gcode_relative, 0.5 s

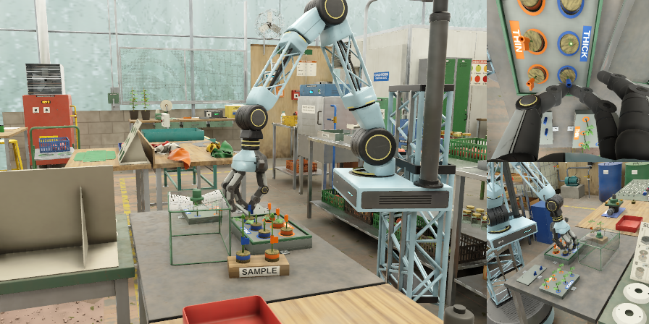R 517 187 95, 4 6 -100, 96 29 5, 0, tips 0 -11 176, 30 61 178, 0 11 177, -30 61 178. Base. Camera 549 1517 451, -1 -99 -16, -100 1 -1

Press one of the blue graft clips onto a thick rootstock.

G91 G1 X0.0 Y0.0 Z0.0 A0.0 B0.0 C0.0 S18.0
M100 (thumb) 0.0 -18.7 0.2
M100 (middle) 0.0 21.3 5.4
